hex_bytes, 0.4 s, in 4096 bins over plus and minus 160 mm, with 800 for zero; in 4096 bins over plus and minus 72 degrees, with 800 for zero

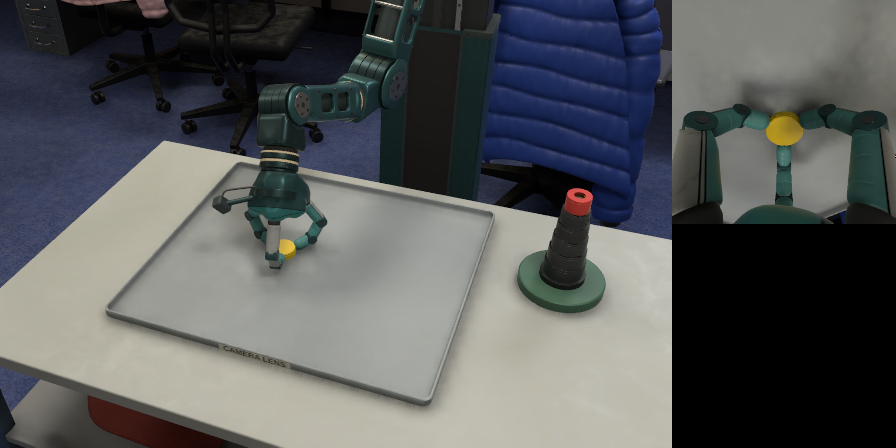R -97 751 922, 0 100 0, 16 0 99, 38, tips 0 -27 137, 24 14 137, -23 13 137. Base. Camera 755, -1 60 80, 100 1 0

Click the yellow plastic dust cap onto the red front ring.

7E080179E8008007F9DCD8008477D77A17C87C184B7CF7C6800800800
